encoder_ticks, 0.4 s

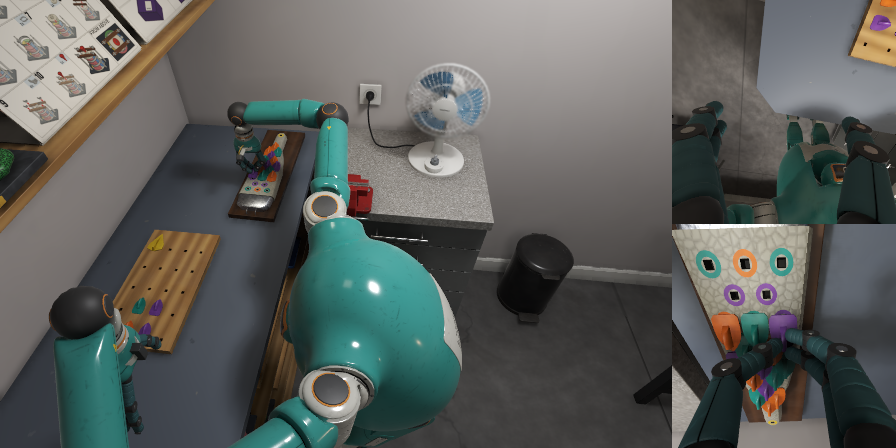R joints 113 123 -100 91 99 -83 -1, 336 -657 82, -1 -11 -99, 99 -15 1, 1, tips 0 -9 146, 12 10 147, -12 8 146. L joints 123 72 -54 108 -59 115 -16, 400 189 282, 0 0 -100, 0 -100 0, 126, tips 0 75 145, 12 -74 147, -12 -74 147. Torso joints 411. Base. Camera 53 495 1002, 0 -69 -73, -100 2 -2
3330,3453,912,3083,3174,1106,2035,1,0,-9,146,12,10,147,-12,8,146,3452,2870,1436,3274,1373,3353,1862,126,0,75,145,12,-74,147,-12,-74,147,411,0,0,2048

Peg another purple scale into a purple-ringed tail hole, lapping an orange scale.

3323,3450,900,3085,3176,1127,2037,0,0,-4,144,12,5,145,-12,4,145,3452,2869,1436,3273,1372,3353,1863,126,0,75,145,12,-74,147,-12,-74,147,411,0,0,2048
